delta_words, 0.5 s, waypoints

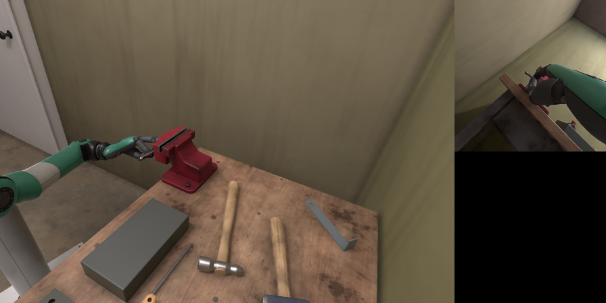R -219 573 751, 83 47 -30, 53 -83 16, 0, tips 45 96 117, 33 147 144, 7 50 80. Camera 1454, 5 55 83, 100 -8 0

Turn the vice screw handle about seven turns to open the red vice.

R left 38 down 35 near 68 tipnear 1 ccw 1 tipleft 2i513493503
